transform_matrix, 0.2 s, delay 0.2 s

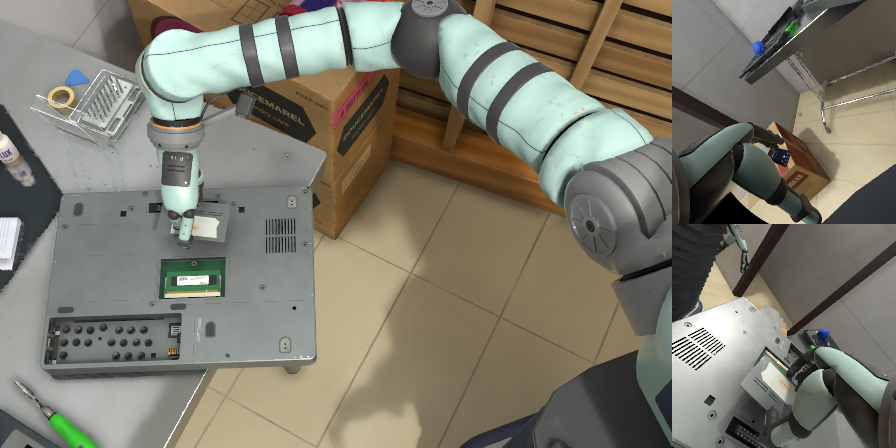R 475 -505 65, 2 3 -100, 43 90 4, 31, tips 13 10 92, 13 69 93, 6 38 53. L 279 -26 -26, 0 0 -100, -100 0 0, 81, tips 13 10 103, 18 -89 104, 3 -89 105. Camera 453 -37 949, -15 -41 -90, -94 34 0
right matrix: -0.901 0.434 0.018 0.475 0.434 0.900 0.031 -0.505 -0.002 0.035 -0.999 0.065; gripper: 0.031; thumb: 0.013 0.010 0.092; index: 0.013 0.069 0.093; middle: 0.006 0.038 0.053
left matrix: 0.000 -1.000 -0.004 0.279 -1.000 0.000 0.004 -0.026 -0.004 0.004 -1.000 -0.026; gripper: 0.081; thumb: 0.013 0.010 0.103; index: 0.018 -0.089 0.104; middle: 0.003 -0.089 0.105

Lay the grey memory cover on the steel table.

right matrix: -0.821 0.570 0.012 0.442 0.570 0.821 0.019 -0.588 0.001 0.023 -1.000 0.065; gripper: 0.015; thumb: 0.013 0.020 0.091; index: 0.014 0.060 0.091
left matrix: 0.000 -1.000 -0.005 0.279 -1.000 0.000 0.004 -0.026 -0.004 0.005 -1.000 -0.027
